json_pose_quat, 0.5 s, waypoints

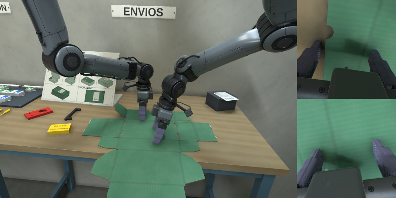R 285 -29 18, -8 24 -97, 95 32 0, 93. L 423 85 20, -4 -2 -100, -95 -31 4, 90. Base. Camera -339 -212 435, 87 31 -38, 35 -94 3
{"right": {"position": [0.285, -0.029, 0.018], "rotation": [0.105, -0.577, -0.807, -0.075], "gripper": 0.093}, "left": {"position": [0.423, 0.085, 0.020], "rotation": [0.019, 0.811, -0.585, -0.011], "gripper": 0.090}, "base": [0.000, 0.000, 0.000]}

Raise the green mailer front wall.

{"right": {"position": [0.284, -0.029, 0.008], "rotation": [0.104, -0.577, -0.806, -0.078], "gripper": 0.094}, "left": {"position": [0.401, 0.079, 0.047]}}
